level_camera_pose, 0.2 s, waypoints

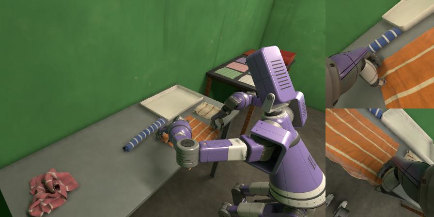R 410 824 1004, 24 95 -20, -72 31 62, 29, tips 15 25 124, 21 69 125, 4 69 125, -12 69 122. L 54 847 913, 0 100 1, 76 1 -65, 43, tips 15 -18 124, 21 -76 125, 4 -76 125, -13 -77 122. Base. Camera 1702, 3 56 83, 100 -5 0
R603706501524595480428531562029t500500500i500500500m500500500r500500500 L514712478500600501576501435043t500500500i500500500m500500500r500500500 B500500500

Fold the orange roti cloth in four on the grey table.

R603705501523595481428530562031t500499500m500501500 L514712478501600499576499435044t500501501i500500501m500500501 B501501500
